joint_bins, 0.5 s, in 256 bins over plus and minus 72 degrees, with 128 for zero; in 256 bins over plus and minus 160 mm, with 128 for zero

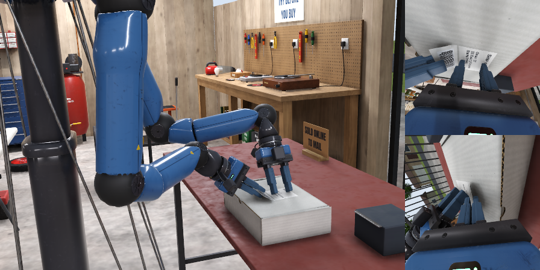R joints -48 -18 109 -45 -57 -30, 424 -27 94, 82 3 -57, -57 -3 -82, 7. L joints -19 12 89 26 -90 -66, 494 -30 92, 2 -48 -88, 100 4 1, 36. Torso joints 725. Base. Camera 3 -1105 527, 23 95 -22, 97 -25 -5

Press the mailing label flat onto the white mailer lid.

125 125 135 129 123 128 23 128 128 128 128 128 128 97 128 128 128 128
